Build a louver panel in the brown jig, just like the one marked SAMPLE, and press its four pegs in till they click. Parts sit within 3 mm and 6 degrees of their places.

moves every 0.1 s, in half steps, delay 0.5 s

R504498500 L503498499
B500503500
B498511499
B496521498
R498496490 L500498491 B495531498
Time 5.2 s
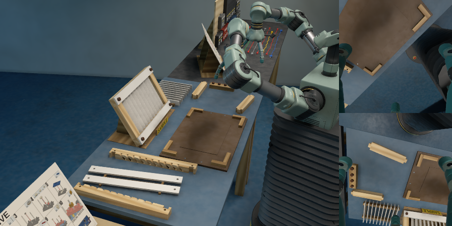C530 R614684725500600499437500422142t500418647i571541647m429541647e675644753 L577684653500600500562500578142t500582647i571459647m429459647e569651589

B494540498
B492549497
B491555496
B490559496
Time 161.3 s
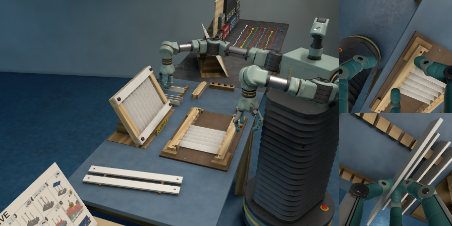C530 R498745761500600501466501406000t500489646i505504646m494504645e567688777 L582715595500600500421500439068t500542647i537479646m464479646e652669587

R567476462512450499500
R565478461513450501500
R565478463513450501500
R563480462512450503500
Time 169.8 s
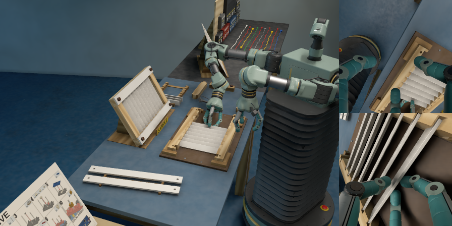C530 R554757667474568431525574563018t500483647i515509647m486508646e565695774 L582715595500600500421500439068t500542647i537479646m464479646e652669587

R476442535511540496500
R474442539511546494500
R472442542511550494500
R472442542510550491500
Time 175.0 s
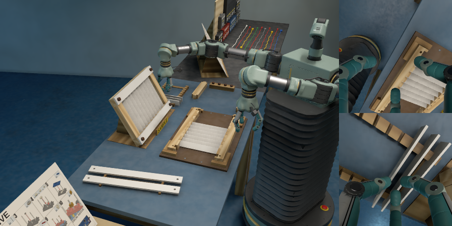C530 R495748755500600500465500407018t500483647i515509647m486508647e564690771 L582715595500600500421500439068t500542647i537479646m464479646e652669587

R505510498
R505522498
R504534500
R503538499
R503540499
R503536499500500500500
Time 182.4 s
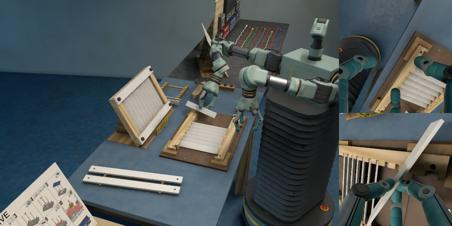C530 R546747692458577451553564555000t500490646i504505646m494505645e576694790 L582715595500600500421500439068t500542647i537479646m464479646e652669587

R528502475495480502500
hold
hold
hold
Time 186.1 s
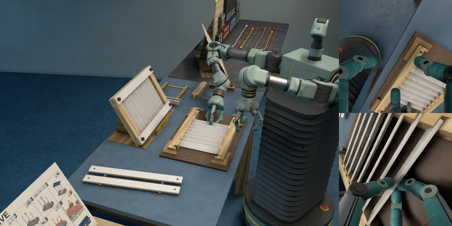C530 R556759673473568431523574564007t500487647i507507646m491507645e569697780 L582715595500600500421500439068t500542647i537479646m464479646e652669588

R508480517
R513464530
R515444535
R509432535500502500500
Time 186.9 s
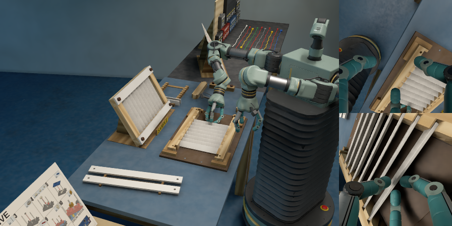C530 R557756676473568431523574564017t500483646i515508647m486508646e571697783 L582715595500600500421500439068t500542647i537479646m464479646e652669588

R416484594510546493500
R422488592510548491500
R434488580510550491500
R448492569510550491500
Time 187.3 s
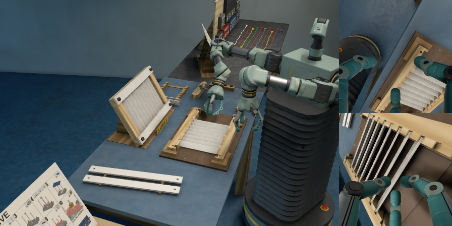C530 R552747685468569436530572563017t500483646i515508647m486508646e578696792 L583715595500600500421500439068t500542647i537479646m464479646e652669588

R464494556510550491500
R474496548510550491500
R484498541510550491500
R488498536509550491500
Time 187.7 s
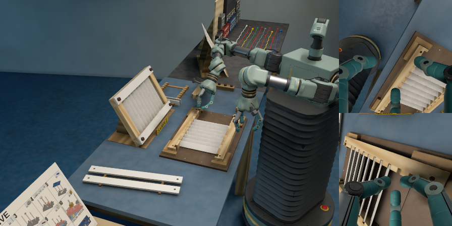C530 R539745700456574449548567556017t500483646i515508647m486508646e583696798 L582715595500600500421500439068t500542647i537479646m464479646e652669588

R491498535507552490500
R489498535507552490500
R489498535505552489500e475484472 Le496502505
R489498535505550489500
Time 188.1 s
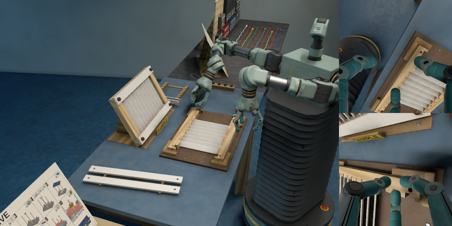C530 R534745709449579466565562544017t500483646i515508647m486508646e583696797 L582715595500600500421500439068t500542647i537479646m464479646e652669587

R488498536503550488500
R488498536504550486500
R488498536502550486500
R489498535501550487500
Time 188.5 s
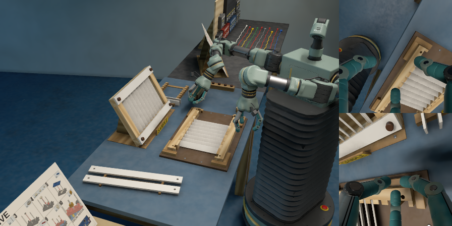C530 R532746715447583483579556526017t500483646i515508647m486508646e579695793 L582715595500600500421500439068t500542647i537479646m464479646e652669587

R489498535501550487500
R488500536499550488500
R488498536499550488500
R488498536497550488500
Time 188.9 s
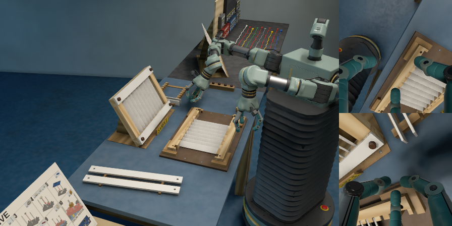C530 R530746720449586497586551507017t500483646i515508647m486508646e577693791 L582715595500600500421500439068t500542647i537479646m464479646e652669588

R488498536497550488500
R488498536497550488500
R488498536494550489500
R488498536494550489500
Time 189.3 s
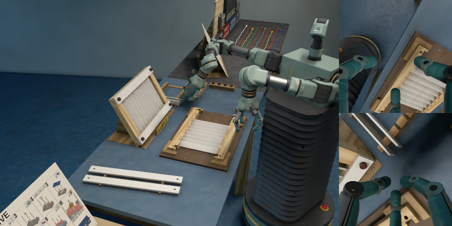C530 R528746727458590510588544479017t500483646i515508647m486508646e575691788 L582715595500600500421500439068t500542647i537479646m464479646e652669588

R487498538493550490500
R486498536493550490500
R483498534491550491500
R479498532491550491500
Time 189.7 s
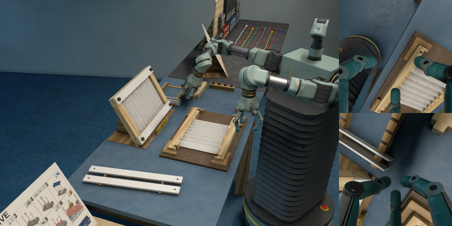C530 R526747732467593518583538458017t500483646i515508647m486508646e574691787 L582715595500600500421500439068t500542647i537479646m464479646e652669588

R475500531491550491500e492494488
R474498530490550493500e489492484
R471498526489550495500
R467498525489550495500
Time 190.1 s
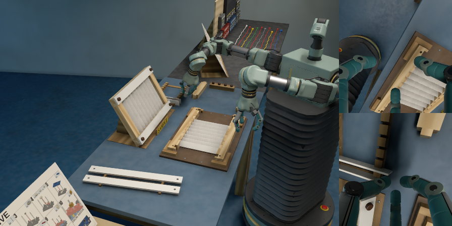C530 R524747739479595522568530433017t500483646i515508647m486508646e574691786 L582715595500600500421500439068t500542647i537479646m464479646e652669587

R464498521489550495500
R461498520488550497500
R458498516488550497500
R454498515487550499500
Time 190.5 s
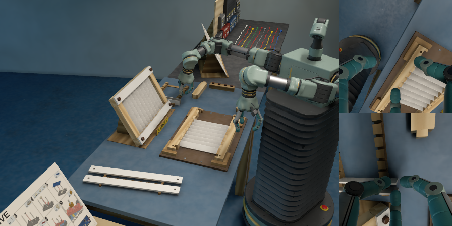C530 R520747743488597521551524417017t500483646i515508647m486508646e573691786 L582715595500600500421500439068t500542647i537479646m464479646e652669587

R450496513487550499500
R447496511487550501500
R446496509487550501500
R442498507488548503500
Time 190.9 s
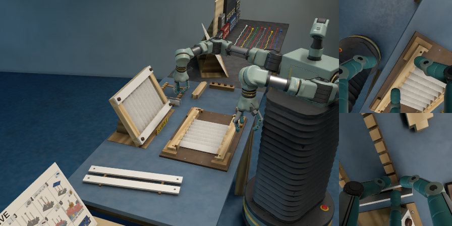C530 R514748747496598517527517405017t500483646i515508647m486508646e571690783 L582715595500600500421500439068t500542647i537479646m464479646e652669587

R441498504488548503500
R442498503489546504500
R450496500489538504500
R463496499492530503500
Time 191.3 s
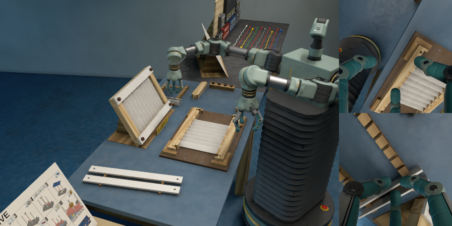C530 R506748749501599510500510401017t500483646i515508647m486508646e568690779 L582715595500600500421500439068t500542647i537479646m464479646e652669587

R478496499
R491496500499510502500
hold
R502496501
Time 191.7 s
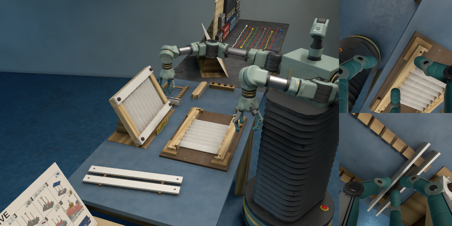C530 R496748750501600503472503404017t500483646i515508647m486508646e563690769 L582715595500600500421500439068t500542647i537479646m464479646e652669587

hold
hold
R504510500
R504524500
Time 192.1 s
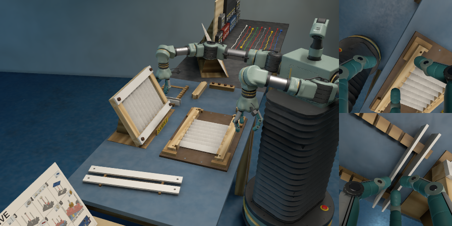C530 R492748749501600501464501407017t500483646i515508647m486508646e562690765 L582715595500600500421500439068t500542647i537479646m464479646e652669587

R504534500
R504538500
R504538500
R506536501
R506526501
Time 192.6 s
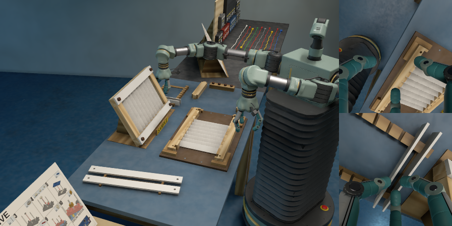C530 R492749749500600501464501407017t500483646i515508647m486508646e561690765 L582715595500600500421500439068t500542647i537479646m464479646e652669587

hold
hold
Rt500503501i496498500m503498501
Rt500504501i495497500
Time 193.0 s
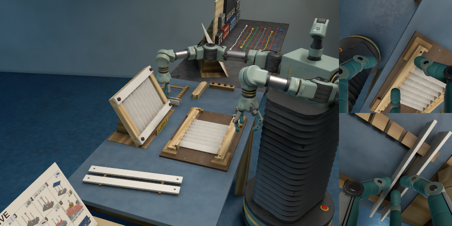C530 R492756750500600501464501407017t500483646i515508647m486508646e561693765 L582715595500600500421500439068t500542647i537479646m464479646e652669587

Rt500504500m504498500
Rt500506500i495497500m505497500
Rt500506500i495497500m505497500
Rt500501500i494497500m505497500
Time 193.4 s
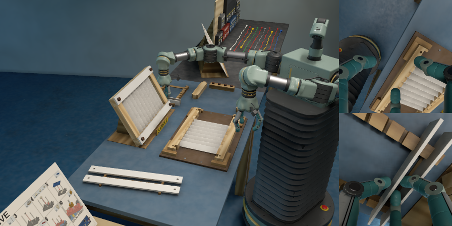C530 R492759750500600501464501407017t500483646i515508647m486508646e561695765 L582715595500600500421500439068t500542647i537479646m464479646e652669587

Rt500503499i497498499m502498499
Rt500511494i489492492m511492492
Rt500519489i481487484m519487485
Rt500524485i476484479m524484479
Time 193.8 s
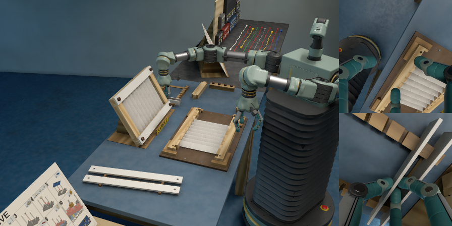C530 R492759750500600501464501407008t500488647i510506648m490506647e562695765 L582715595500600500421500439068t500542647i537479646m464479646e652669587

R504492500i478484481m523485481
R504478500i477485480m524485480
R504460500t500522487m523485481
R504444500
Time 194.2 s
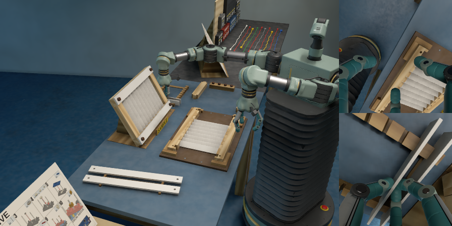C530 R492759750500600501464501407001t500489647i505505646m494505646e561695765 L582715595500600500421500439068t500542647i537479646m464479646e652669587

R504438500
R506436501
R513438501500496500500
R524452504503488499500
